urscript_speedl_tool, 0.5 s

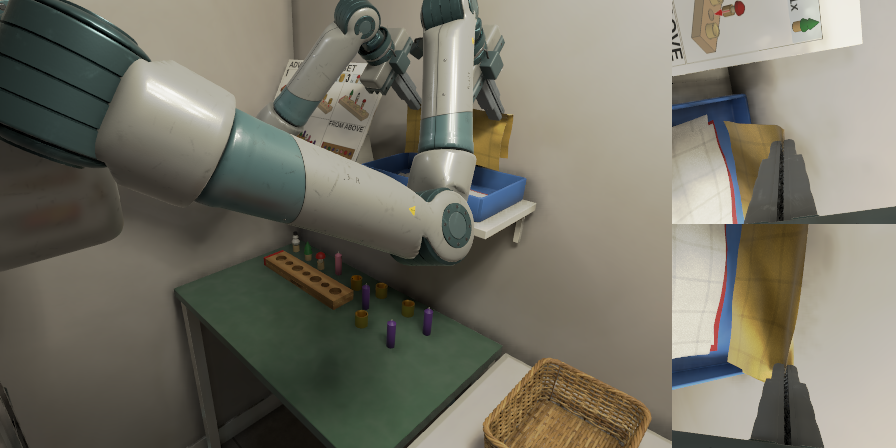R 316 135 846, 55 66 51, 48 -76 45, 2. L 182 137 992, 55 65 52, 47 -76 45, 2. Base. Camera 705, 0 41 91, 100 0 0

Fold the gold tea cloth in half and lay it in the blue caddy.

speedl(in_tool([0.000, -0.015, 0.055, 0.10, 0.00, 0.00]), a=5) # right
rq_move(252) # right
speedl(in_tool([0.001, -0.015, 0.054, 0.11, 0.00, 0.00]), a=5) # left
rq_move(252) # left
set_base([0.000, 0.000, 0.000])
